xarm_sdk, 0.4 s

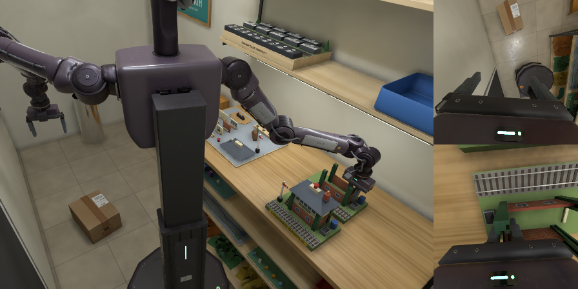R -158 -710 52, 1 1 -100, 95 31 1, 20. L 436 461 174, 0 0 -100, 0 -100 0, 110. Base. Camera -814 142 941, 76 -28 -59, -31 -95 5
right.set_servo_cartesian([-158.2, -709.6, 52.1, 179.4, -0.7, 107.9])
right.set_gripper_position(156)
left.set_servo_cartesian([436.3, 460.6, 173.8, 180.0, 0.1, 0.0])
left.set_gripper_position(850)
base.move(0.0, 0.0, 0.0)

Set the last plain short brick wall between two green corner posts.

right.set_servo_cartesian([-154.5, -707.6, 95.3, 179.5, -0.7, 108.1])
left.set_servo_cartesian([436.0, 460.8, 173.8, 180.0, 0.2, 0.0])
base.move(0.1, 0.0, 0.0)
